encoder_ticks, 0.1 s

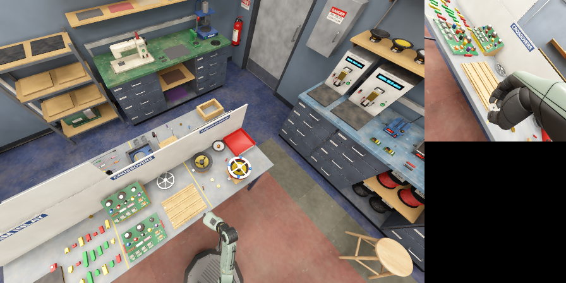R joints -35 3 135 30 -104 -45, 348 318 1018, 17 8 -98, -7 100 7, 16, tips 18 38 148, 31 73 150, 8 73 150, -14 52 67. Torso joints 700. Base. Camera 239 248 2249, 42 31 -85, 61 -79 2
1652,2077,3589,2394,862,1531,16,18,38,148,31,73,150,8,73,150,-14,52,67,700,0,0,2048

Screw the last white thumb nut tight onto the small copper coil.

1548,2109,3531,2396,871,1531,1,19,50,145,30,67,148,8,67,148,-14,52,67,700,0,0,2048
